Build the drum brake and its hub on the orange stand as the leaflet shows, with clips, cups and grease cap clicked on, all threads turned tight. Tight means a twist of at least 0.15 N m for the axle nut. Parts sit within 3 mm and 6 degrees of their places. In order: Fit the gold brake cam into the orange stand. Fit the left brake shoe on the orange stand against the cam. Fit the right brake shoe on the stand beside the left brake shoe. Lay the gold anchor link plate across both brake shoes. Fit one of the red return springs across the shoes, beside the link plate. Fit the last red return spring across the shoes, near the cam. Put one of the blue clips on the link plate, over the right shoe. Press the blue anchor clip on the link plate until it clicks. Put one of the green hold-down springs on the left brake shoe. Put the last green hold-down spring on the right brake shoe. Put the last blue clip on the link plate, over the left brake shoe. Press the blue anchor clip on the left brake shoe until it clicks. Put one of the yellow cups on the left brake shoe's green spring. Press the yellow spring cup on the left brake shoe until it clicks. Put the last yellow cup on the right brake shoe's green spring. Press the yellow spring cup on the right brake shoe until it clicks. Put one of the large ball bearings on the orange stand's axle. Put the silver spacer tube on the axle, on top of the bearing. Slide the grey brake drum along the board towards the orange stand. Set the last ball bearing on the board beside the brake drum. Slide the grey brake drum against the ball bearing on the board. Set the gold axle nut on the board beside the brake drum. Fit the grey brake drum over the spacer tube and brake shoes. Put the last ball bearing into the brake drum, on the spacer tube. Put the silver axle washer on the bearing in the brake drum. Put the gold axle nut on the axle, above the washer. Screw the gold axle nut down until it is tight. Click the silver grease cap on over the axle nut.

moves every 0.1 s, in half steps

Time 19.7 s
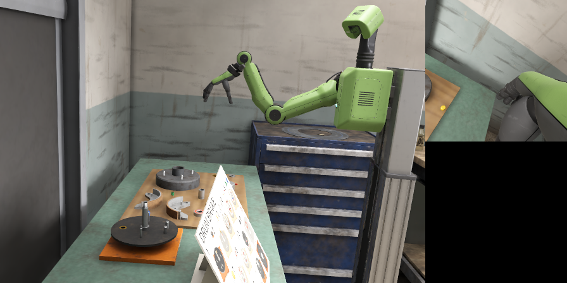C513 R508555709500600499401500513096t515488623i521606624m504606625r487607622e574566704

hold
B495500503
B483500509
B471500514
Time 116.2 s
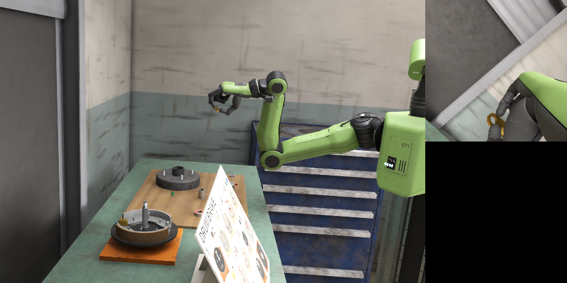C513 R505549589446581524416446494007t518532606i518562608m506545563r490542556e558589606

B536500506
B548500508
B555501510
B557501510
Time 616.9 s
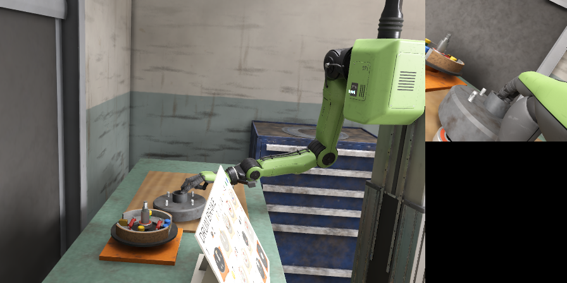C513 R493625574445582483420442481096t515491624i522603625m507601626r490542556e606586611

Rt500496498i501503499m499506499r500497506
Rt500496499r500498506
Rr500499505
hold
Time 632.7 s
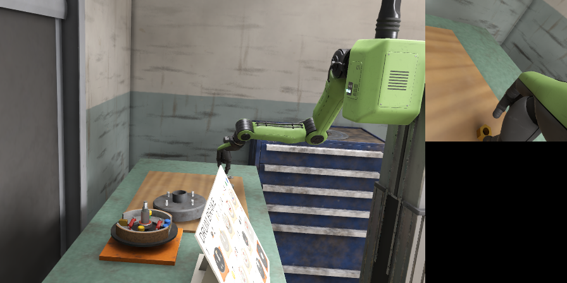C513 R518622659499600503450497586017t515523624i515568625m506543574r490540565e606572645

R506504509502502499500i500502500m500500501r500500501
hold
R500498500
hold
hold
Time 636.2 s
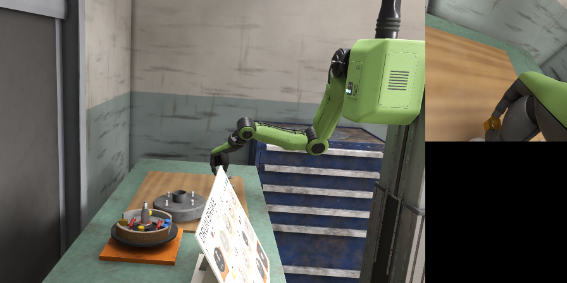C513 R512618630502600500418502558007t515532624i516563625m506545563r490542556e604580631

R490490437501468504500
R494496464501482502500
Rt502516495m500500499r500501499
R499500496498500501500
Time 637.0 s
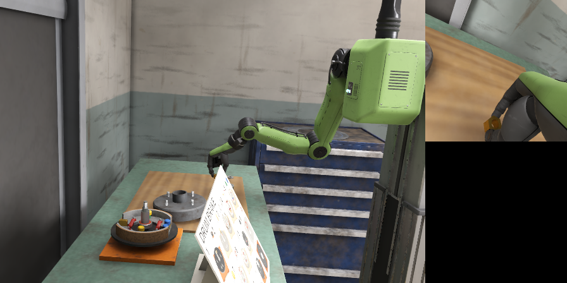C513 R511616621500600500410500544007t515532624i516563625m506545562r490543555e604582625

B500500546
R499500496 B500500554
B500500552
Rt503516495 B500500541
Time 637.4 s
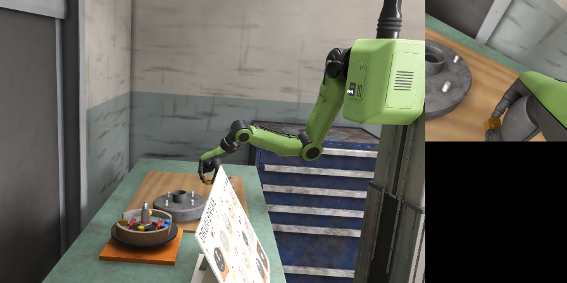C513 R502616600500600500405500530007t515532624i516563625m506545562r490543555e594582619

B500500522
R501498504
R501500504
hold
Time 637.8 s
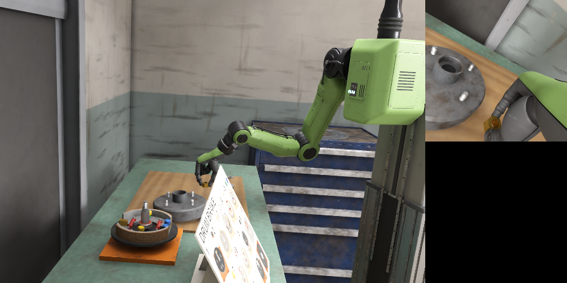C513 R500616595500600500403500526007t516532624i516563625m506545562r490543555e591582618

hold
hold
R502522499500494500500
R502544499502490499500
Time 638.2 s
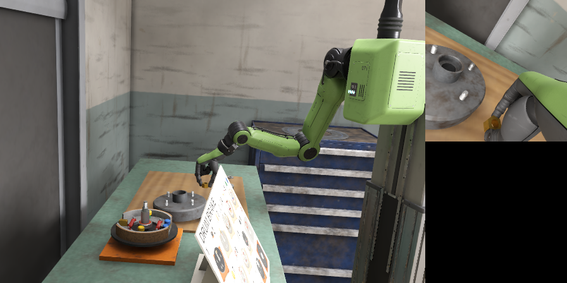C513 R500617595500600500403500526007t516532624i516563625m506545562r490543555e592582618

R502548499502488499500
R501536497503490501500
R502520499
hold
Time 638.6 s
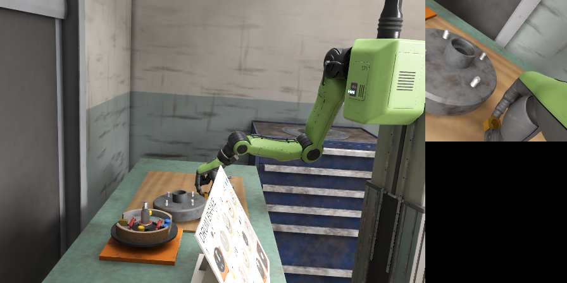C513 R501626595500600502402500518007t516532624i516563625m506545562r490543555e594583617

hold
R500498500500500500500
R499502498
R499516496500496500500
R500528496500494500500
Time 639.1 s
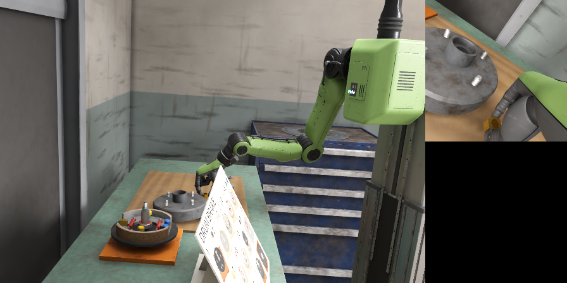C513 R501628595500600502401500517007t516532624i516563625m506545562r490543555e594583616

R501528497
R500522500500496500500
R500512500
hold
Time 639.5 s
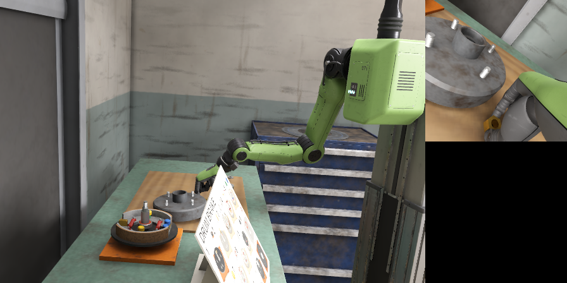C513 R501632595500600502401500514007t516532624i516563625m506545562r490543555e595584615

hold
Rt502512496i501489496
Rt500504499i500496499
Rt500499500i500501500
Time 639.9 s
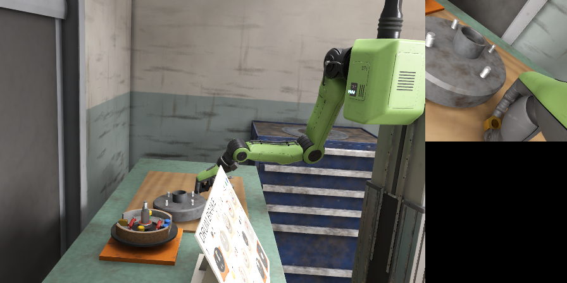C513 R501632595500600502401500514008t516532624i516564625m506545562r490543555e595584615

Rt500498500i501502500
Rt500497500i501503500
Ri500502500
Rt500497500m500500501r500499501
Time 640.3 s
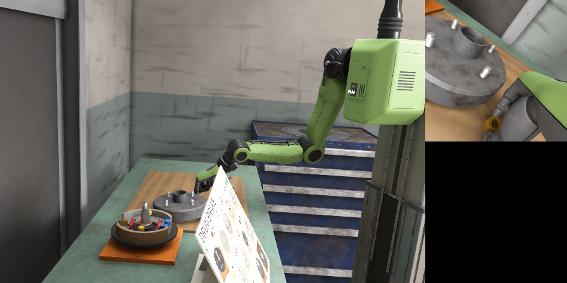C513 R501632595500600502401500514013t516528624i517567625m506545562r490543555e595584615

Ri499500500m500499506r500498505
R500494500i499500500r500497506
R500472500500504500500m500500506r500498506
R500448500500506500500t499499500m500500505r500499505
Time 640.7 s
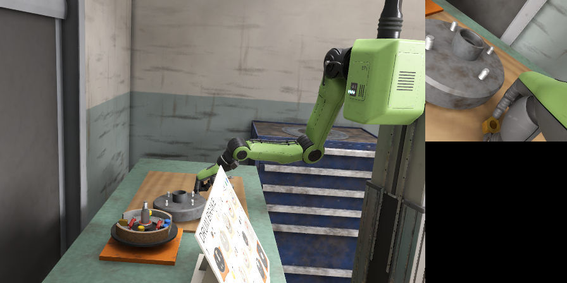C513 R501630595500600502401500516014t516527624i516567625m506544569r490540562e595583616

R500436500500508500500m500500505r500500504
R500440500500508500500
R500464500m500500502
R499488498r500500501
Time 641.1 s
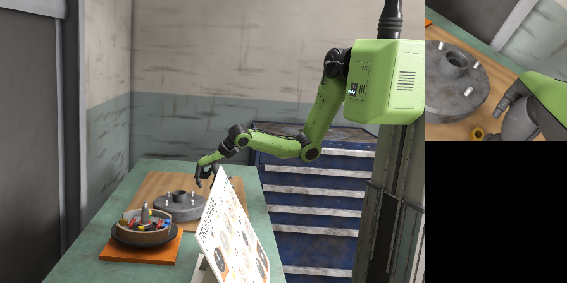C513 R501618595499600502402499520015t515526624i516567625m506543573r490540565e593582618

hold
hold
R500500500i499501500
Rt500496501i500506501m500500505
Rt500485502i500518502m499505523
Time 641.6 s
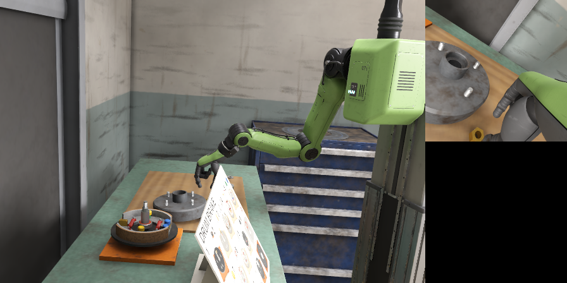C513 R501618595500600502402499520016t515525625i515570626m506543575r490540566e592582617

Rt500472501i503525501m497528544
Rt500469498i508529498m498548543
Rt500477497i508520497m501555525
Rm503533506
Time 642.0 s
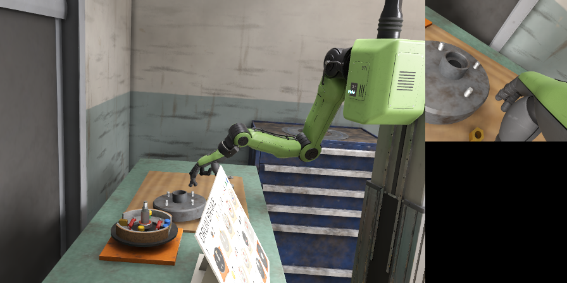C513 R501618595500600503402499520095t515490624i523604625m505596626r490540566e592582617

Rm502517500
hold
R497496499t500503501i500496501m500496500
R480478487501502497500t500512501i500488501m500489499
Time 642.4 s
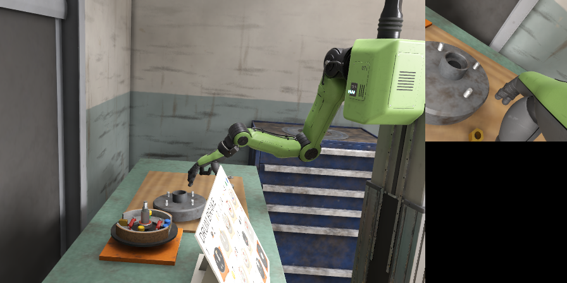C513 R500617594500600503402499521096t515490624i524602625m506601626r490540566e592582617

R459462471500502494500t500514501i500487500m500489499
R437468454497496493500t500503501i500501500m500501500
R422480438496488491500t501508500i500498500m500497500r500500499
R422486428496484491500t500501500i500499500m500498500r500501500
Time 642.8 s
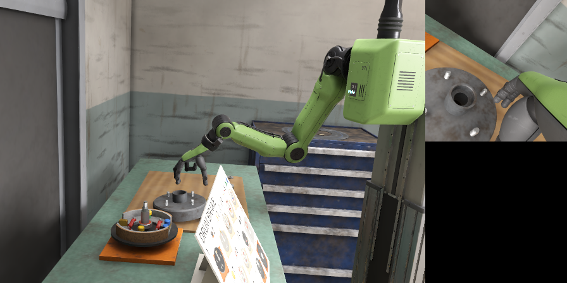C513 R488612585505600501402505517082t515499625i524596626m506596625r490540566e577581605

R432490426495482493500t500508500i500493500m500494500r500500499
R453504441496484495500t500511500i500493500m500493500r500500497
R472514462499488496500t501515500i499491500m500492500r500500497
R489512483t500495499i500502499m500501500r500500502
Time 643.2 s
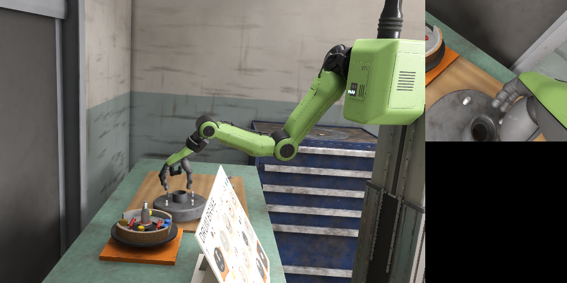C513 R477613572511599500401511505057t516514625i523585626m506587625r490540563e565577593

R496504495r500500503
hold
Ri500502500
hold
R500504500499502498500
